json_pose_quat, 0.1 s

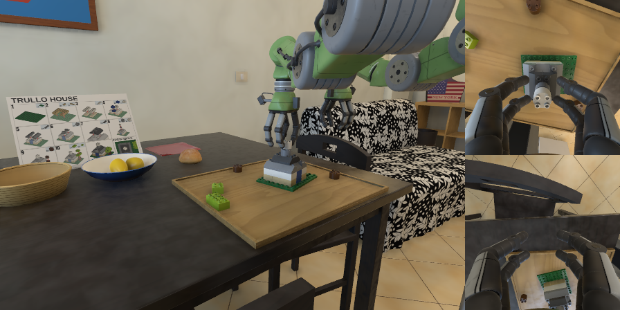R 476 -338 152, 0 0 -100, -100 2 0, 45, tips 18 -31 147, 18 30 147, -18 30 147, -18 -30 146. L 440 -27 132, 0 1 -100, 25 -97 -1, 43, tips 19 29 146, 18 -29 146, -18 -27 146, -18 27 146. Base. Camera -137 540 303, 80 -54 -26, -56 -83 -1
{"right": {"position": [0.476, -0.338, 0.152], "rotation": [0.002, 0.700, -0.714, 0.001], "gripper": 0.045, "thumb": [0.018, -0.031, 0.147], "index": [0.018, 0.030, 0.147], "middle": [-0.018, 0.030, 0.147], "ring": [-0.018, -0.030, 0.146]}, "left": {"position": [0.440, -0.027, 0.132], "rotation": [0.007, -0.992, -0.123, 0.000], "gripper": 0.043, "thumb": [0.019, 0.029, 0.146], "index": [0.018, -0.029, 0.146], "middle": [-0.018, -0.027, 0.146], "ring": [-0.018, 0.027, 0.146]}, "base": [0.000, 0.000, 0.000]}

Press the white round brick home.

{"right": {"position": [0.477, -0.338, 0.152], "thumb": [0.018, -0.030, 0.147]}, "left": {"middle": [-0.018, -0.029, 0.146], "ring": [-0.018, 0.029, 0.146]}}
